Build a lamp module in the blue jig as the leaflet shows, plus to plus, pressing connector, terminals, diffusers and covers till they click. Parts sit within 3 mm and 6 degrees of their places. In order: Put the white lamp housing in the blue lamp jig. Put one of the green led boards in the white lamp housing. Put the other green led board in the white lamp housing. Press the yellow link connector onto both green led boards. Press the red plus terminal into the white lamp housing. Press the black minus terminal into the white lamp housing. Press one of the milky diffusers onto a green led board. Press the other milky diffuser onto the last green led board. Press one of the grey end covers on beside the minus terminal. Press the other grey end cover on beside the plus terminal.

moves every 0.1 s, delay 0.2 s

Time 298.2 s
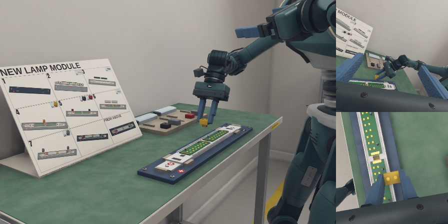C513 R532572505477591465416500555029e570532595 L550493439450506587579462548110e621550405

R504500489
R501500497
R500500500
hold
R499501499
R496504494
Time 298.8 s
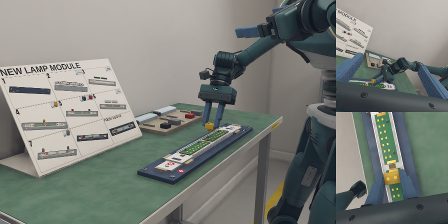C513 R534572499477591465416500555029e568534589 L550493439450506587579462548110e621550405

R493508489
R492509488
R493509491
R496508495
R498508498
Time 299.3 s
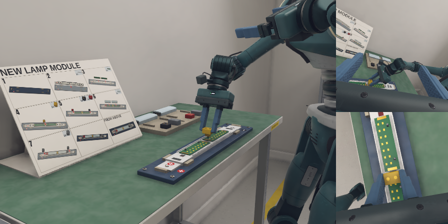C513 R531575495477591465416500555029e567534586 L550493439450506587579462548110e621550405

R499507499
R500506500
R501506500
R501507500
R500508500
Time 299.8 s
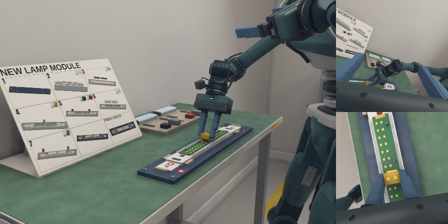C513 R530579494476590464416500555029e567536584 L550493439450506587579462548110e621550405

R500509501
hold
hold
hold
hold
